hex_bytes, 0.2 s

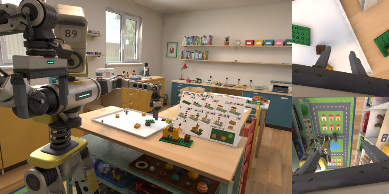R -238 131 459, 0 100 0, -33 0 -94, 110. L 82 426 1310, 2 100 0, 19 0 -98, 48. Base. Camera 514, 1 21 98, 100 -4 0

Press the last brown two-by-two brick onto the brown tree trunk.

8008008008008008000007066528A68147CF6C9911800800800
